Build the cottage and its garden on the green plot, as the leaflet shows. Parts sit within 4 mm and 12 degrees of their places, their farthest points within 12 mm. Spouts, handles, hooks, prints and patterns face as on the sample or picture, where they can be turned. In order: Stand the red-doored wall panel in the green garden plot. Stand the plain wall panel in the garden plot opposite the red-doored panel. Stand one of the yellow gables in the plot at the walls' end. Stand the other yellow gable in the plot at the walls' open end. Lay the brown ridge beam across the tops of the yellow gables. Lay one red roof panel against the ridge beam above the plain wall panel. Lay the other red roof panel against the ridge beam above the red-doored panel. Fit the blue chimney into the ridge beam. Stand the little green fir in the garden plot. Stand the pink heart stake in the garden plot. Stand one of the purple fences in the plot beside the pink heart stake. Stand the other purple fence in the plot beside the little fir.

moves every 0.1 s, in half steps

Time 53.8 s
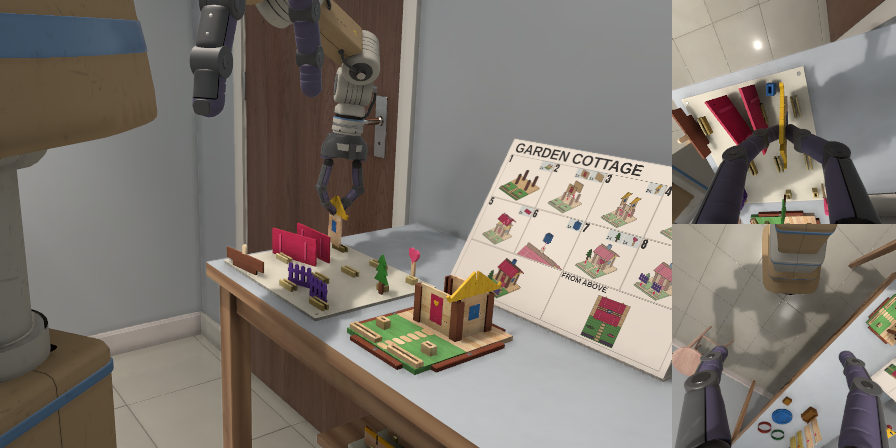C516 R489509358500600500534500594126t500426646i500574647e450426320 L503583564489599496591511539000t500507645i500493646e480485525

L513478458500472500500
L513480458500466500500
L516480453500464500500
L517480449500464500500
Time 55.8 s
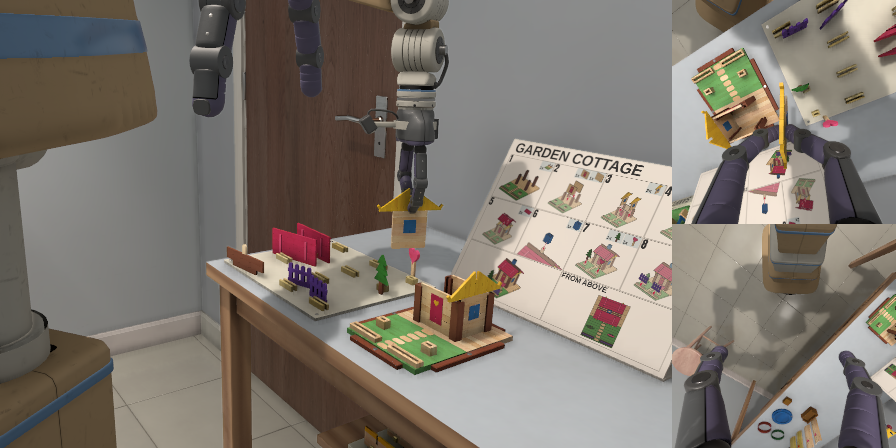C516 R489509358500600500534500594126t500426646i500574647e450426320 L532565503501600493476507597000t500507645i500493646e484476523

L521486448502462498500e530498479
L518488453502462498500
L517492457502462500500
L514498462500466500500
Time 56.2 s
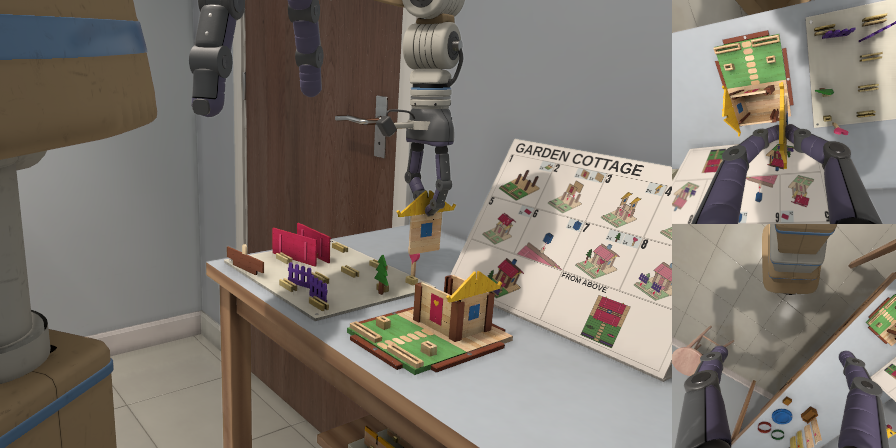C516 R489509358500600500534500594126t500426646i500574647e450426320 L537563493503600495450506586000t500507645i500493646e490476519

L516508462500478500500
L514516464500490500500
L508522473
L503526485
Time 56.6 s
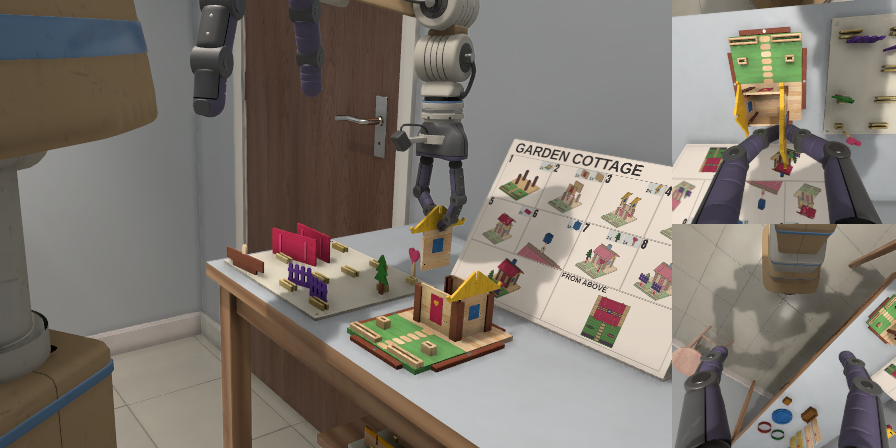C516 R490509358500600500534500594126t500426646i500574647e450426320 L540567487503600495443506582000t500507645i500493646e494478514

L499516494500500498500
hold
hold
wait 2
L498496498
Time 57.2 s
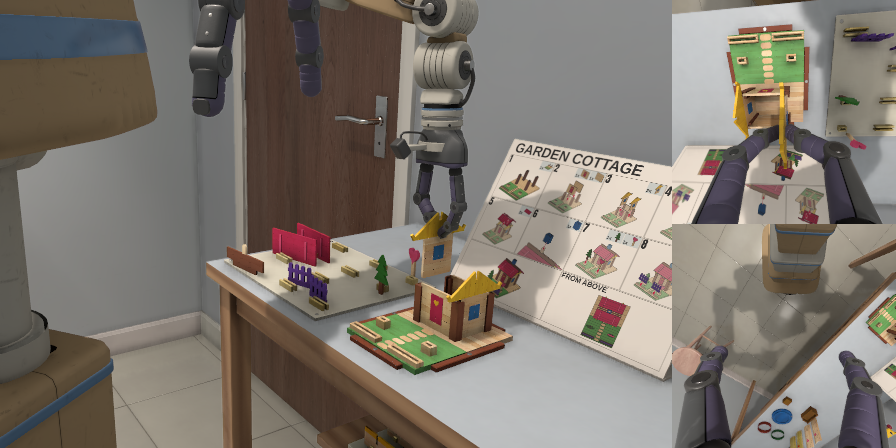C516 R489509358500600500534500594126t500426646i500574647e450426320 L541570486504600495443506582000t500507645i500493646e495479514

hold
L498496500
hold
hold
L498496498
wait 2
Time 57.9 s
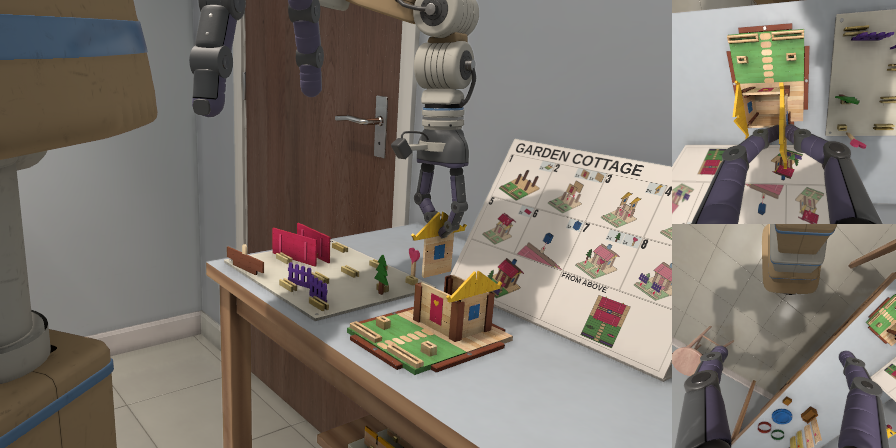C516 R489509358500600500534500594126t500426646i500574647e450426320 L541570486504600495443506582000t500507645i500493646e495479514

L496500499
L496502499
L496504499
L496506499
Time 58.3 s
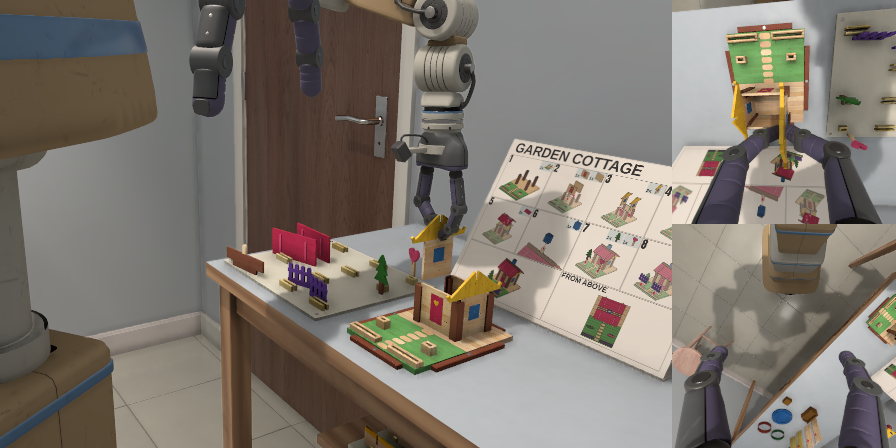C516 R489509358500600500534500594126t500426646i500574647e450426320 L541571486504600495443506582000t500507645i500493646e495480513

L496506499
L498504498
L498502498
hold
hold
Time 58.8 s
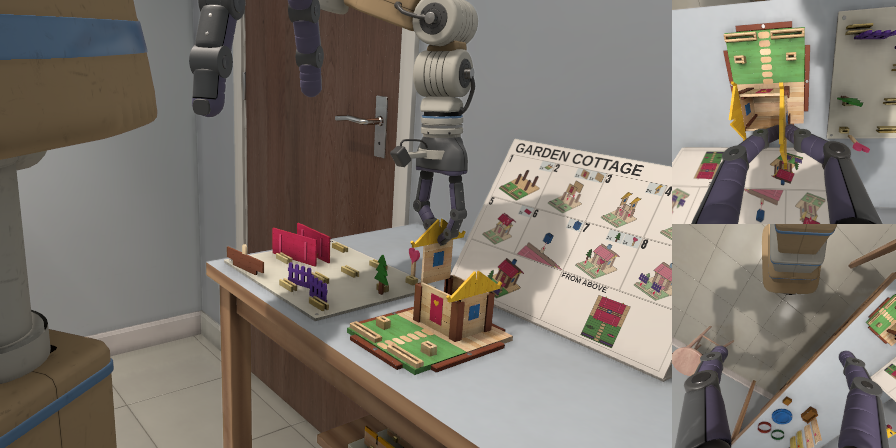C516 R489509358500600500534500594126t500426646i500574647e450426320 L541572486504600495443506582000t500507645i500493646e495480513

L498508498
L496520499
L496532499
L496542499
